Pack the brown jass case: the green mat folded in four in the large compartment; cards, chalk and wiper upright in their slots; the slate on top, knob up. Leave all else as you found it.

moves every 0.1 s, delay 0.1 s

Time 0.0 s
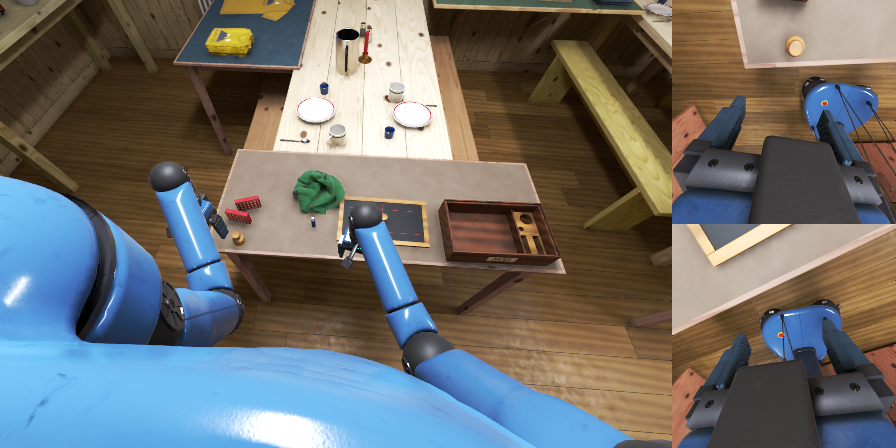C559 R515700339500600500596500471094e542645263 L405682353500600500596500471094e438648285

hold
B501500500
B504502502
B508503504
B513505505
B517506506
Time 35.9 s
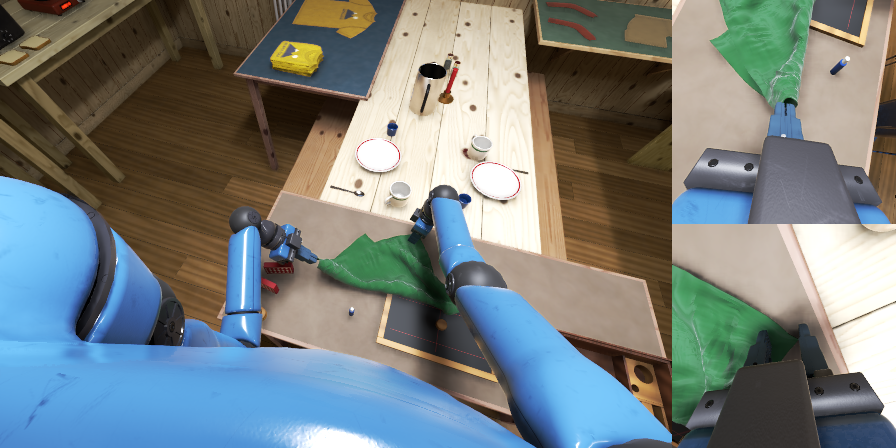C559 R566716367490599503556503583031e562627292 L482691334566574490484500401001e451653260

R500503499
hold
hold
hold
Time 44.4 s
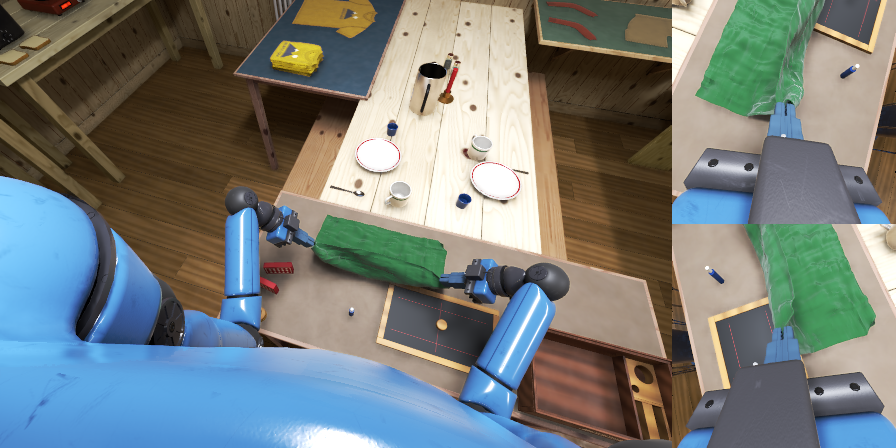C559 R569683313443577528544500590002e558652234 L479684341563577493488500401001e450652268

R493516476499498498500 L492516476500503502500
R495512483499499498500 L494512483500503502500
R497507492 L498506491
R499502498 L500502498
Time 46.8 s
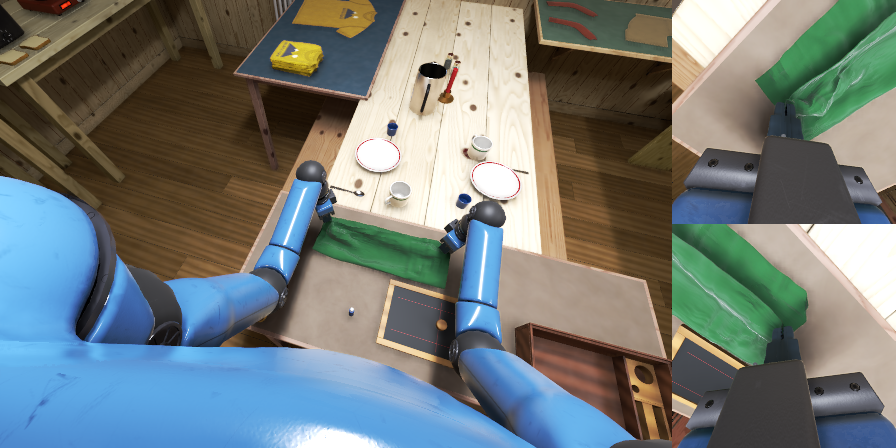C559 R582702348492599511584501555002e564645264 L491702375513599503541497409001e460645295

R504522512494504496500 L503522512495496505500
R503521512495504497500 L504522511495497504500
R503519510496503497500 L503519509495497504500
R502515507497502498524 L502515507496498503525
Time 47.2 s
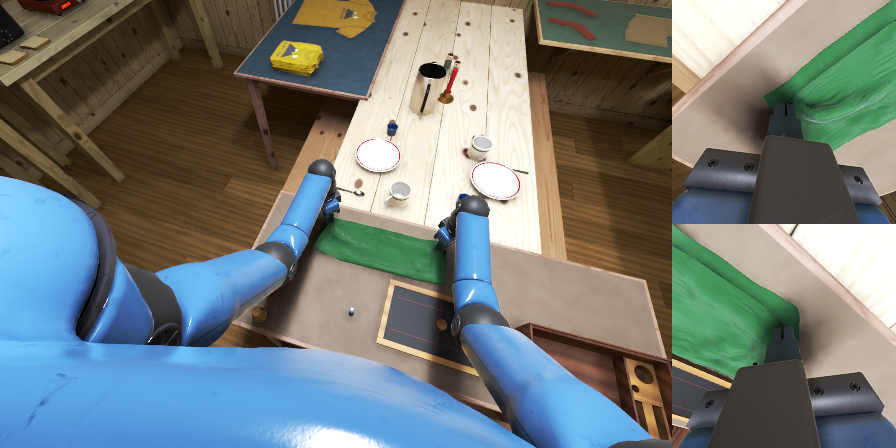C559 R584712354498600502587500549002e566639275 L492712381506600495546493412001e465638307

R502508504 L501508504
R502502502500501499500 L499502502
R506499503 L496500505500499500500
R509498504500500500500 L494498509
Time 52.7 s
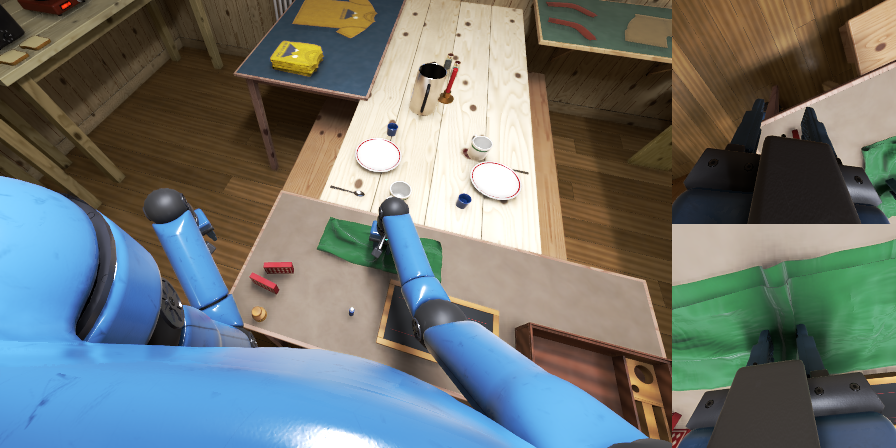C559 R536716354500600500596500473032e547638277 L406676340489598516579499561050e447652267

R501503498500499500490
R501503498500499500490
R500503498500500500493
R500503498499500500493
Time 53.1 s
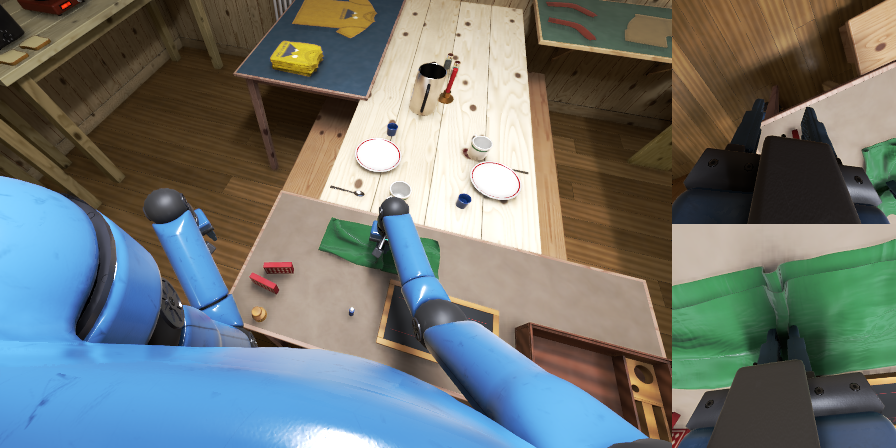C559 R536716354500600500597500474014e547638277 L406676340489598516579499561050e447652267

R500503499499500500495
R500503499499500500495
R500503498500500500495
R500503498500500500495
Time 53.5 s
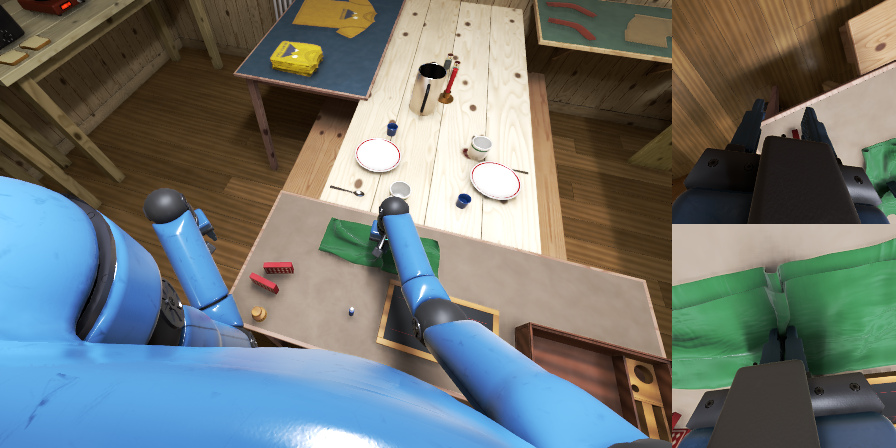C559 R536716354500600500596500473009e547638278 L406676340489598516579499561050e447652267

hold
R499504499499499500540
R499504499499499500540
R500504498499500500540
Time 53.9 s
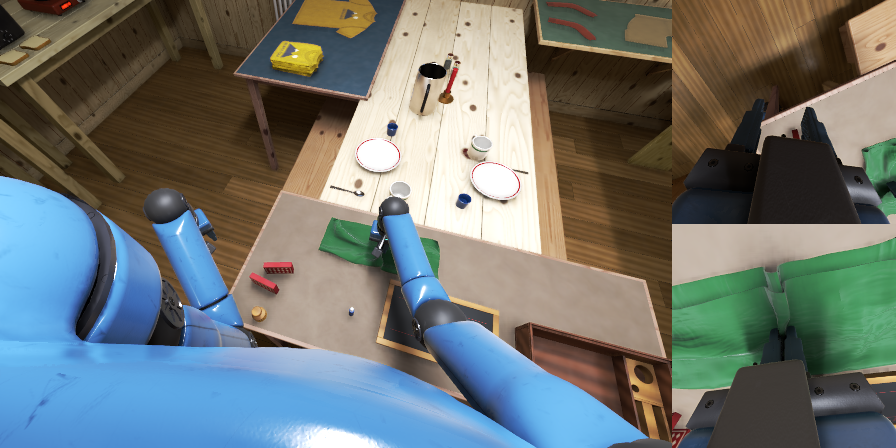C559 R536716355500600500596500473008e547638278 L406676340489598516579499561050e447652267

R500504498500500500540
R500504498500500500540
R500503499499500500540
hold
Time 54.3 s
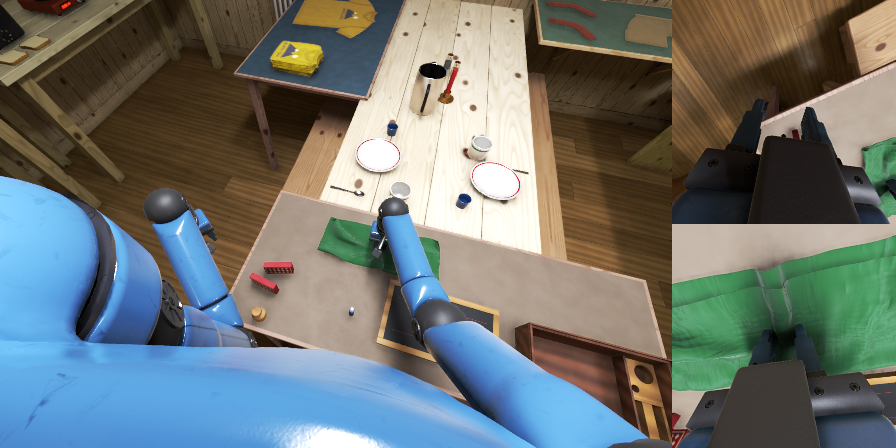C559 R536716354500600500596500473036e547638277 L406676340489598516579499561050e447652267

hold
hold
hold
hold
R500501499500497500500
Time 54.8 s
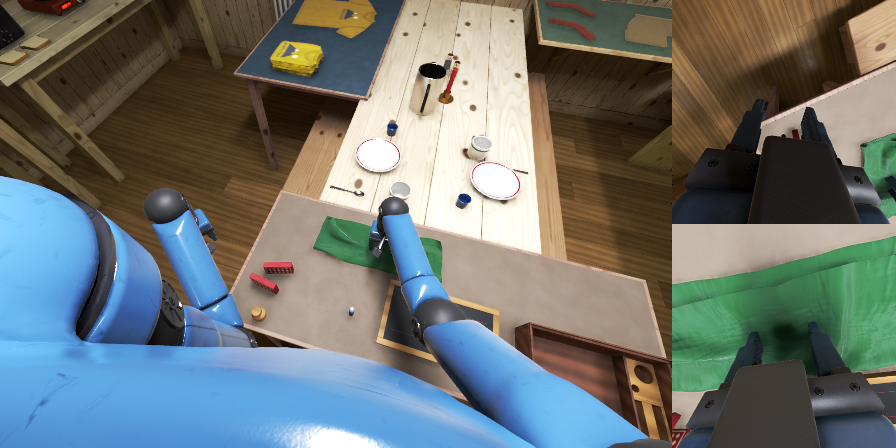C559 R536716354500600500596500473061e547638278 L406676340489598516579499561050e447652267

R499498499500494500500
R499494500500491500500
R499492500500488500500
R499497500500491500500
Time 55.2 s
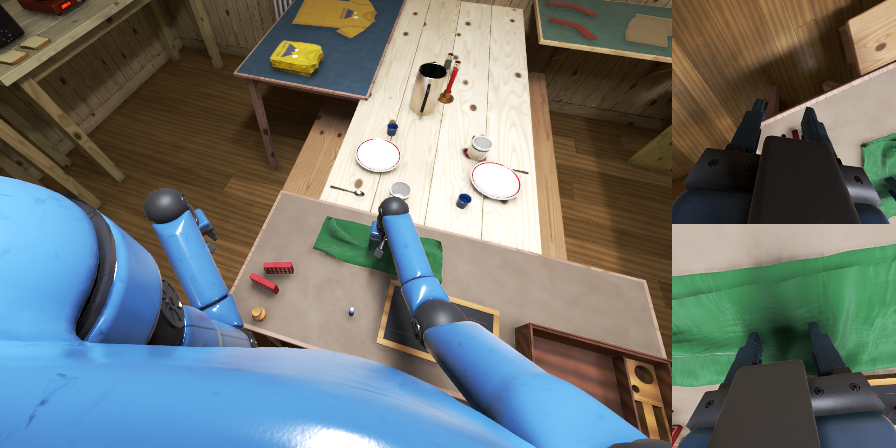C559 R536715354500600500598500481061e547639277 L406676340489598516579499561050e447652267

R498503500500495500500
R498507501
R499509501
R499506500
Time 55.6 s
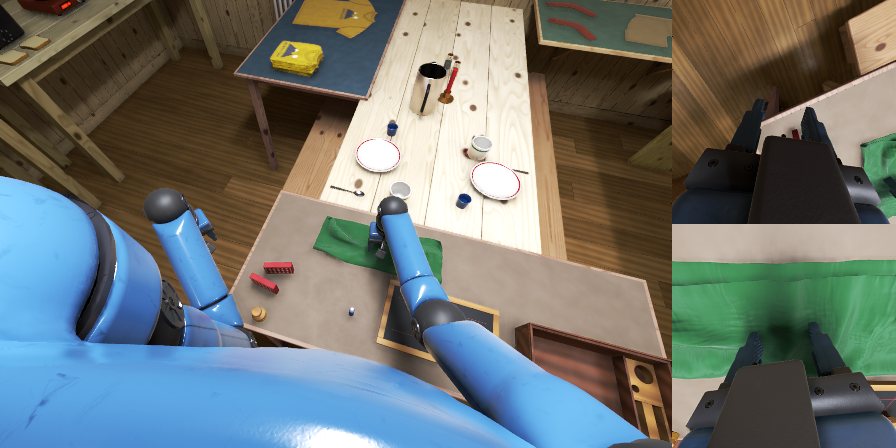C559 R535716354500600500600500491061e546638277 L406676340489598516579499561050e447652267

hold
hold
R500504499
R500503499500500500490
R500502499500500500490
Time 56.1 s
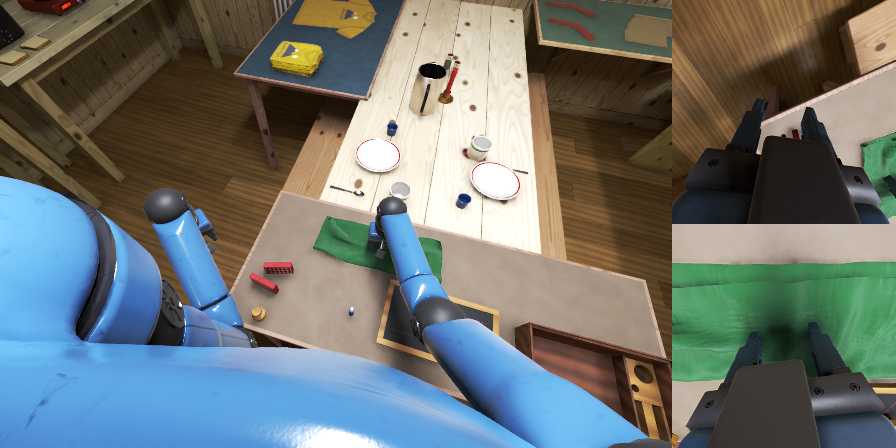C559 R535716355500600500600500491061e546638278 L406676340489598516579499561050e447652267

R500502499499500500490
hold
R500502499500500500490
R501502499500500500490
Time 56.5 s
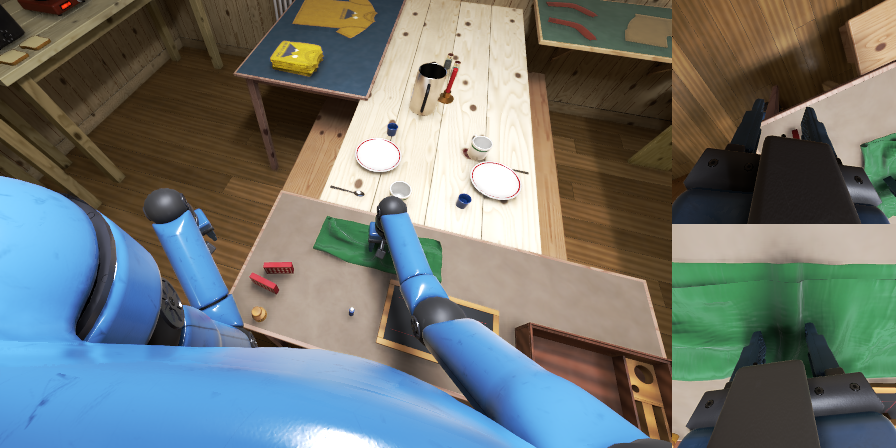C559 R535716355500600500600500491052e546638278 L406676340489598516579499561050e447652267

R501502499500500500490
R500502499500500500490
R500502499500500500490
R500502499500500500490
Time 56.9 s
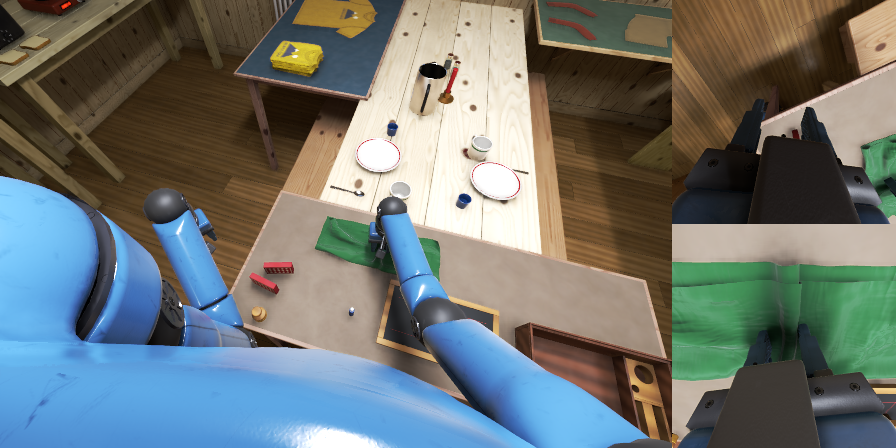C559 R535716355500600500600500491038e546638278 L406676340489598516579499561050e447652267

R501502498499500500490
R501502498499500500490
R501502499500501500490
R501502499500501500491
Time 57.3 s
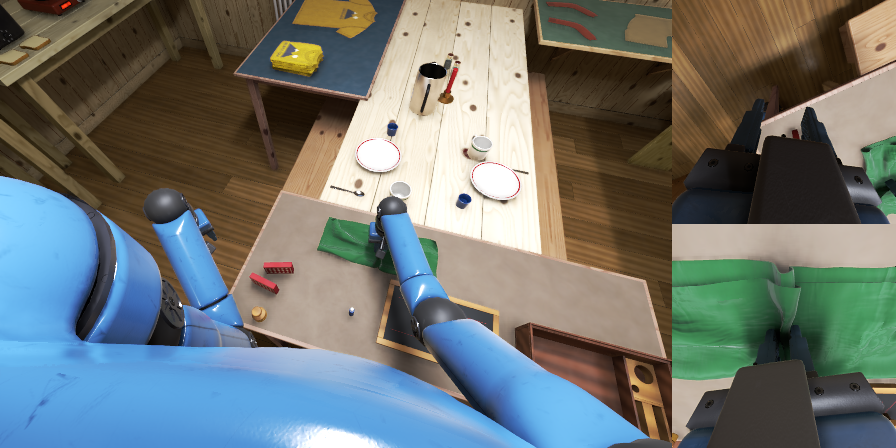C559 R535716354500600500600500491018e546638278 L406676340489598516579499561050e447652267

R501502499500500500493
R501503499500500500495
hold
hold
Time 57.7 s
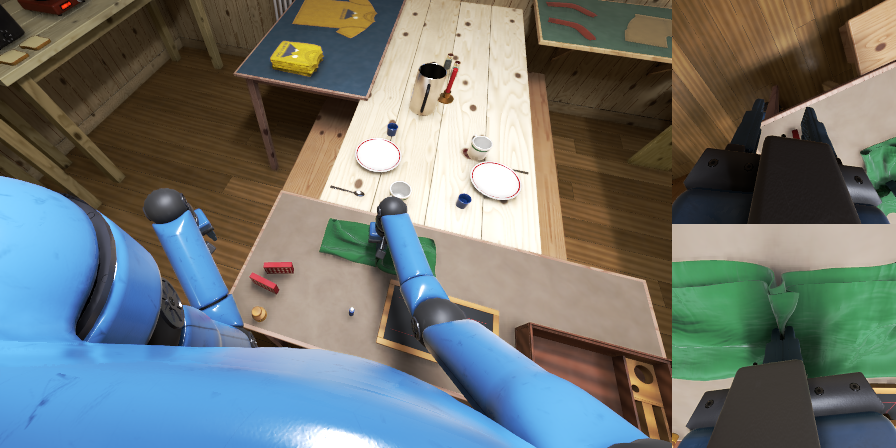C559 R535716355500600500600500491004e546638278 L406676340489598516579499561050e447652267

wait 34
R501493499
R501483499
R500473500
R499467499
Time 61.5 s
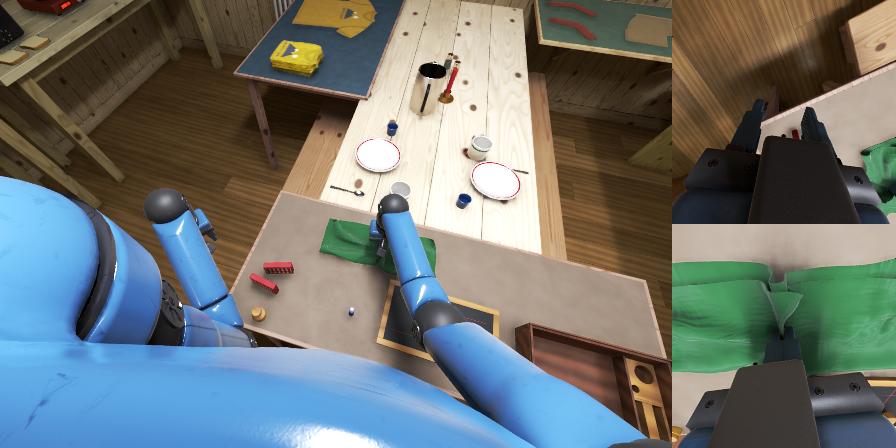C559 R535711354500600500600500491004e547639276 L406676340489598516579499561050e447652267

R496464498501500501500
R494464497501500503500
R491463496502500504500
R488461495503500505500
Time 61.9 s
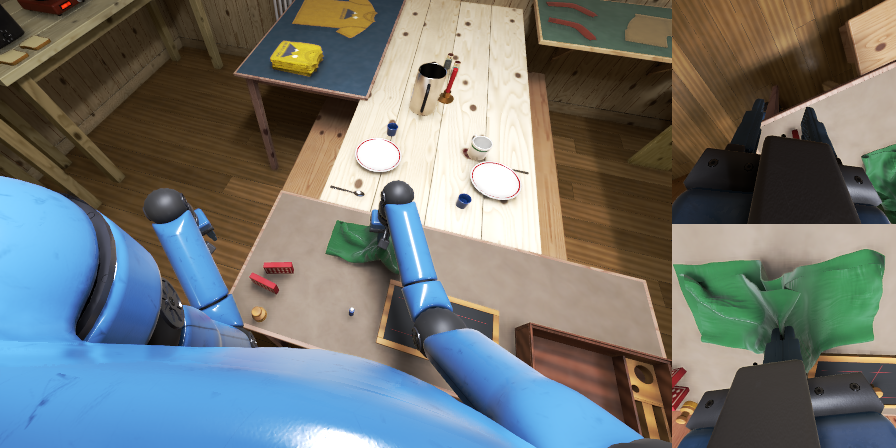C559 R533695353497600502599503490004e547641274 L406676340489598516579499561050e447652267

R484461493504500508500
R480461492505501510500
R478461491505500510500
R476463490505499510500
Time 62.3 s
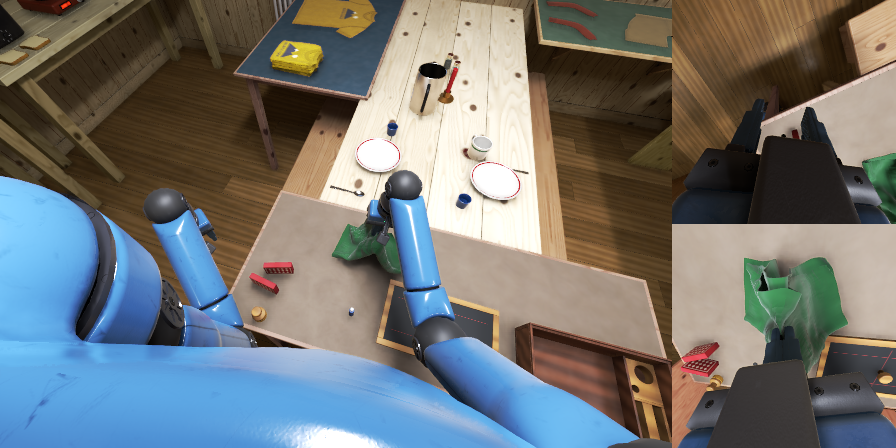C559 R525678350485598509598516490004e547643269 L406676340489598516579499561050e447652267

R473464489505498510500
R470467487505496510500
R468470486504493509500
R465474485504491508500
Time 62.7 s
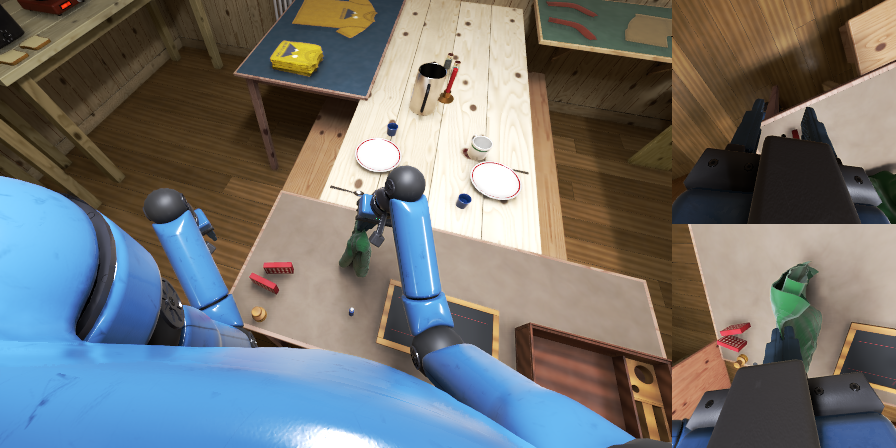C559 R513663345470594516595531497004e546644266 L406676340489598516579499561050e447652267

R463478484503489507500
R461482482502487506500
R460484482502485506500
R459487481502484505500
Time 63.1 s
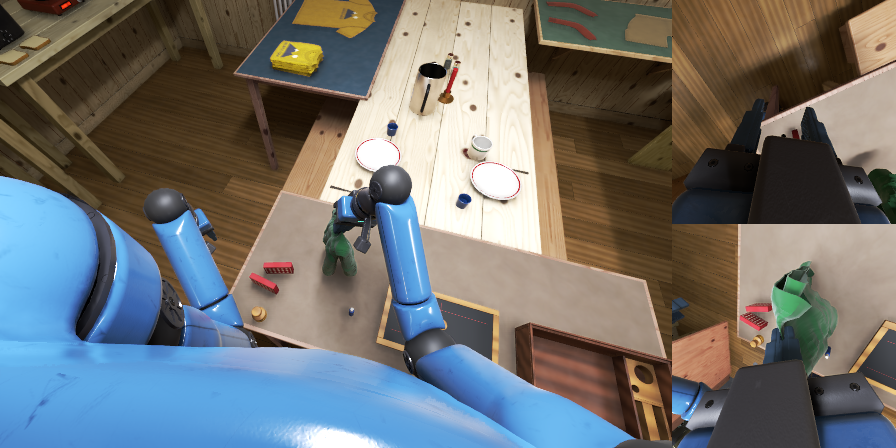C559 R497654338459590513591539515004e542644266 L406676340489598516579499561050e447652267

R460488481502483504500
R462489482502484504500
R470491486501488503500
R480493490501492502500
